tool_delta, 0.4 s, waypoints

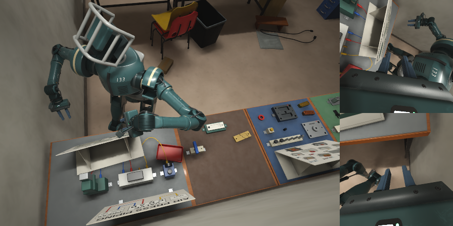R -639 1162 544, 17 86 -48, -94 -1 -35, 32. L -170 800 344, -56 78 28, -27 -49 83, 32. Base. Camera 1223, 5 89 46, 100 -5 0

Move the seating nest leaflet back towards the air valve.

R500500500 L493506495500499500500 B500500500
